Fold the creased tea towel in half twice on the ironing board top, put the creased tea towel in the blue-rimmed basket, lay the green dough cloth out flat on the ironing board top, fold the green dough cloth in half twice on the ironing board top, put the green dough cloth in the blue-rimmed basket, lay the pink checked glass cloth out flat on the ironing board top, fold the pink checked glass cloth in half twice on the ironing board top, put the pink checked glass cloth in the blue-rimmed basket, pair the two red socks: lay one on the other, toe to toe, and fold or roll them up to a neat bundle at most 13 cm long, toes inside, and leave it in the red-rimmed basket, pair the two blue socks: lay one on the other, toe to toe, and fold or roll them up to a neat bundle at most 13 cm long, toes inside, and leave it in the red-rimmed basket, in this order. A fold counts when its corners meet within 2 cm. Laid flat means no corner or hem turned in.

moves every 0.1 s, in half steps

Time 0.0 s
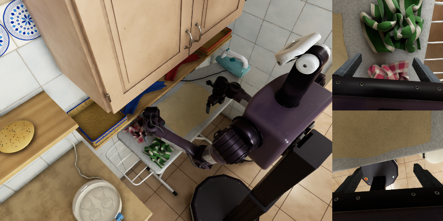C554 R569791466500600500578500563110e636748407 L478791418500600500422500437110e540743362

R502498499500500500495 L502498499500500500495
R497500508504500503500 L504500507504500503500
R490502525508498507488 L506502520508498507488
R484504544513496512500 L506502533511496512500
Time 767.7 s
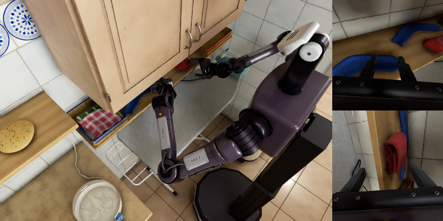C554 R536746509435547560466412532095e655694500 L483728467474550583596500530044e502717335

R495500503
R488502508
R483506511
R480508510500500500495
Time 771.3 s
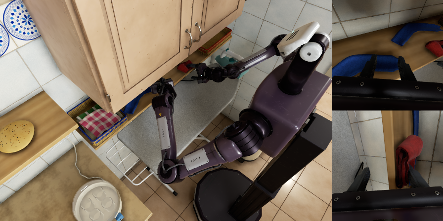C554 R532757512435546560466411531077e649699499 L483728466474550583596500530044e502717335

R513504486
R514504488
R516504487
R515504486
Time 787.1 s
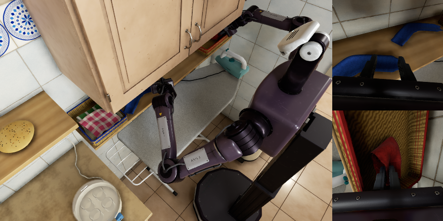C554 R582744588452577543444436552012e662675501 L483728467474550583596500530044e502717335

hold
hold
R500496496502500499508
R499494498
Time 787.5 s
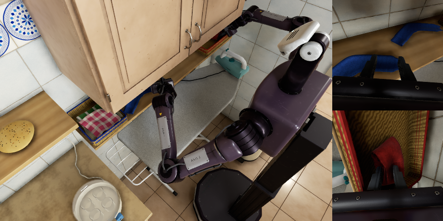C554 R582744588453577543444436552024e663675501 L484728467474550583596500530044e502717335

R497494499
R496492500
R496492500
R496492500
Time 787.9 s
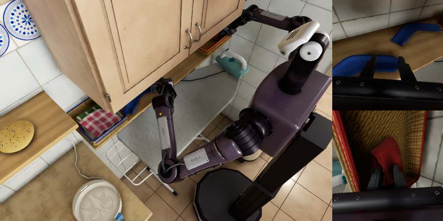C554 R581744589453577544443436552024e662674501 L483728467474550583596500530044e502717335

R497494499
hold
hold
R504494494497500499500
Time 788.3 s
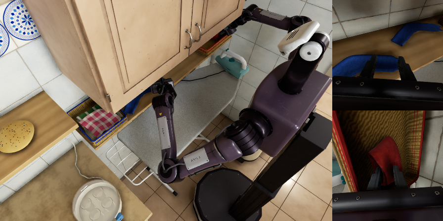C554 R581743590453577544443436552024e661674501 L483728467474550583596500530044e502717335

R508492489496500497500
R509490487498500496500
R511488486498500496500
R512484485
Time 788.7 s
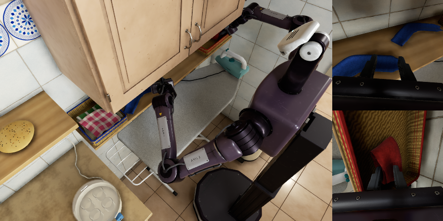C554 R583742588455579542442438553024e662673501 L483728467474550583596500530044e502717335

R512480487
R510480488
R508482489501500502500
R510482488502500504500
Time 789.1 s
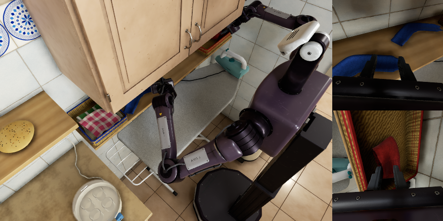C554 R585738586454578542442438553024e666673499 L483728467474550583596500530044e502717335

R509482487504500503500
R510480488504500503500
R508480489505500504500
R508482489505500506500
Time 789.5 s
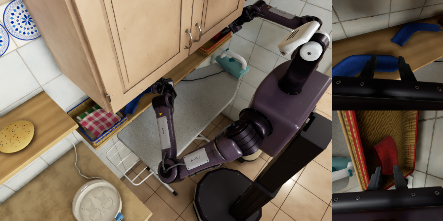C554 R587734584452576544444435551024e671672497 L483728467474550583596500530044e502717335

R507482487505500506500
R507480487506500508500
R505480488509500509500
R504480487509500509500
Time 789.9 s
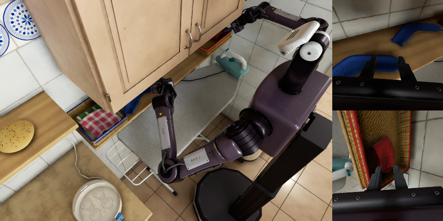C554 R589730582448571548448429548024e677673494 L483728467474550583596500530044e502717335

R503480485509500509500
R503482487506500508500
R502486490505500506500
hold
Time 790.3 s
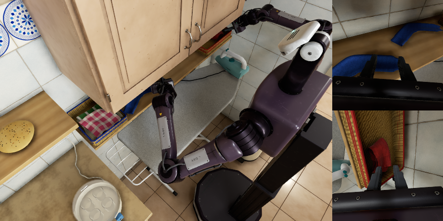C554 R589727580444565552452424544024e682673491 L484728467474550583596500530044e502717335

R500498496501500502500
hold
hold
R501498497505496497500
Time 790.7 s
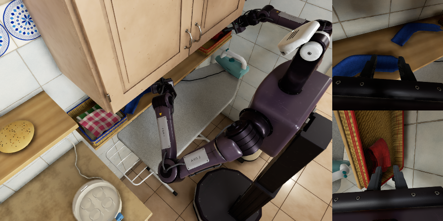C554 R589727580444564552453423544024e682673491 L483728467474550583596500530044e502717335

R501498497510492493500
R500498496513488491500
R500498496517484489504
R501500497520482486500
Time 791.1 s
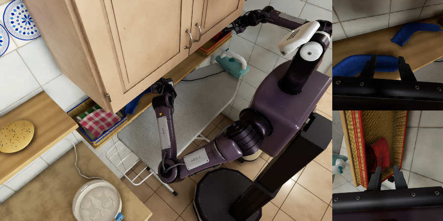C554 R589727580443563553444423531024e683673490 L483728467474550583596500530044e502717335

R501500497521480485500
R501498497521480485500
R501498497520482486500
R500500496520482487500
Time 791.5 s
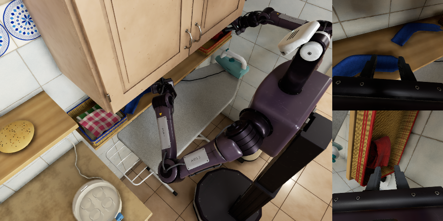C554 R589728580443561554432427510028e683674490 L483728467474550583596500530044e502717335

R500500496522480486505
R498500496521480485500
R498498496520482486500
R498498496520482486500
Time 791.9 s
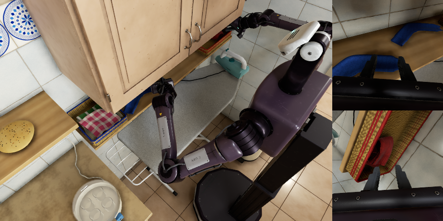C554 R589728580441559555425435488033e684674489 L484728467474550583596500530044e502717335

R499500498521480485500
R498500496521480485500
R500500496520482486504
R500500496519482484500
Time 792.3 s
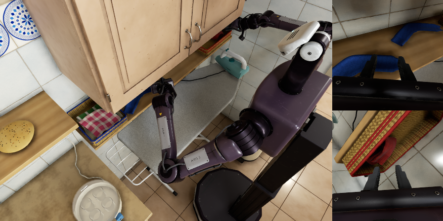C554 R589729580440557556421448467033e684674489 L483728467474550583596500530044e502717335

R498498496520482483500
R495498498520482483500
R495500498520482483500
R495500496519484484500
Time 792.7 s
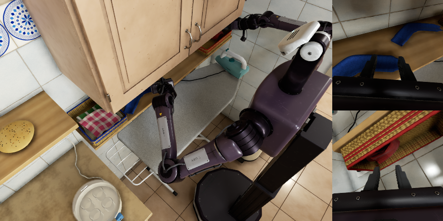C554 R588729581439557556421466449033e684674490 L483728467474550583596500530044e502717335

R495500496519484484511
R494498496520482483500
R495498498520482483500
R495498498519482484500
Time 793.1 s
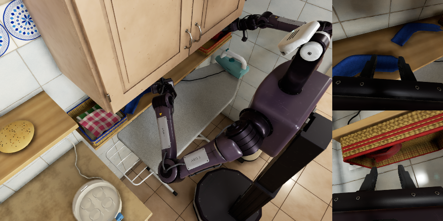C554 R586729581439556556426485435044e683674490 L483728467474550583596500530044e502717335

R494500496517484485500
R495500496514488488500
R496498497510492493500
R498498496506496495500
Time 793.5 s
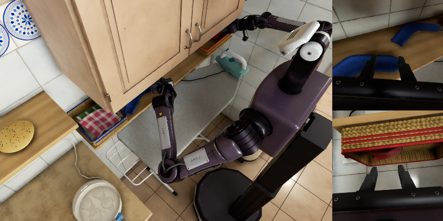C554 R585730581439556556432499427044e682674491 L483728467474550583596500530044e502717335

hold
R500496496500500500500
hold
R502498495
R499498480
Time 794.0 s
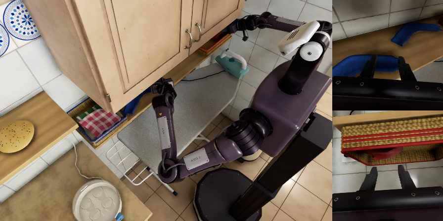C554 R585730581439556556432500427044e682674491 L483728467474550583596500530044e502717335

R495498464501500502506
R488496446502500504500
R483496432504500503509
R479496428504500503500
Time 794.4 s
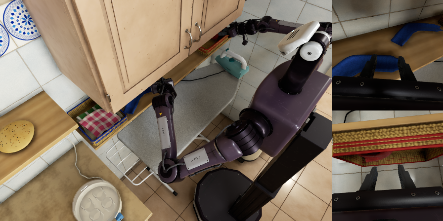C554 R583730570438554557432500427048e687674487 L484728467474550583596500530044e502717335

R475498430502500504509
R471498434502500504500
R468498438504500503507
R466500437
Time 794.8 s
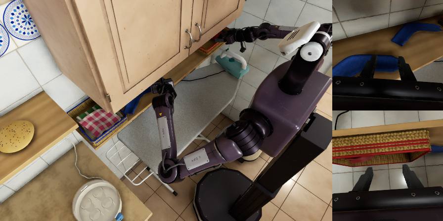C554 R576729556437551558432500427064e688674486 L483728467474550583596500530044e502717335

R461500437501498502507
R458498439
R458500439500500500507
R454502440
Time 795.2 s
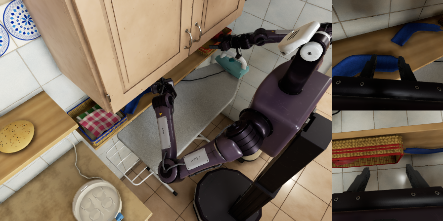C554 R567730542437551558432500427078e686675488 L483728467474550583596500530044e502717335

R451502444503500501506e459502530
R449502448e452498533
R448500450500500500506
R446500451
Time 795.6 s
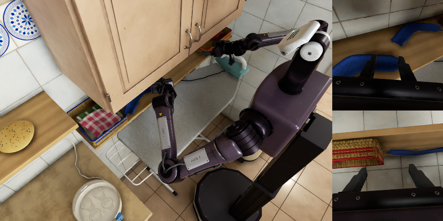C554 R556731531437550559432500427090e676675494 L483728467474550583595500530044e502717335

R446502451497500499506
R445502454
R445502454499500498508
R443500455
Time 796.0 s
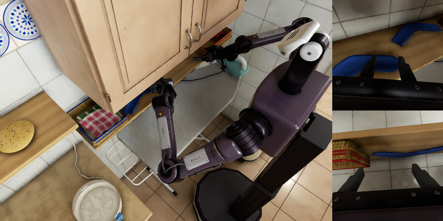C554 R543732521437552558432500427104e662675501 L483728467474550583595500530044e502717335

R445500458499500498500
R456500466
R469502475499500498500e448500508
R486500485
